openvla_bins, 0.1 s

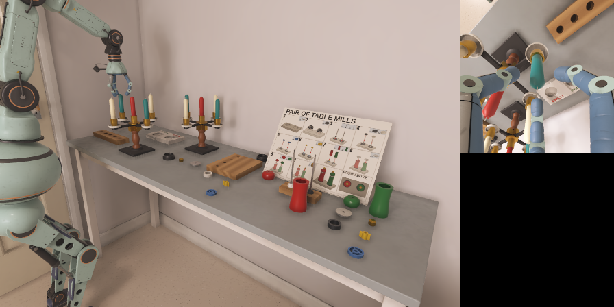R -550 -301 1386, 0 94 35, 29 -33 90, 50, tips 0 -33 146, 28 16 147, -28 16 147. Base. Camera 475, 3 -94 -33

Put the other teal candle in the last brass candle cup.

126 114 119 128 128 128 90 128 128 128 128 128 128 128 128 128 128 128 128
